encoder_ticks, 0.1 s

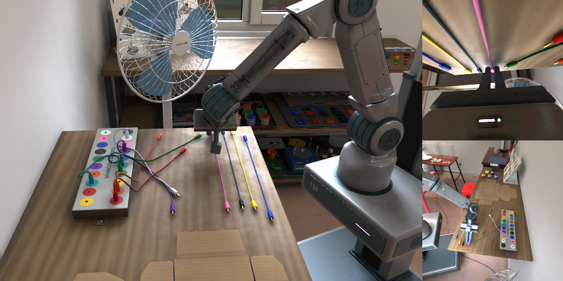R joints 7 20 -3 115 -48 65 -50, 441 -219 18, -24 -66 -71, 94 -35 0, 8. Torso joints 302. Camera 869 646 545, -38 -78 -50, -90 43 2
2123,2275,2010,3354,1500,2789,1476,8,302

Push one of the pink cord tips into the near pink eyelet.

2136,2261,2011,3315,1544,2794,1469,0,302
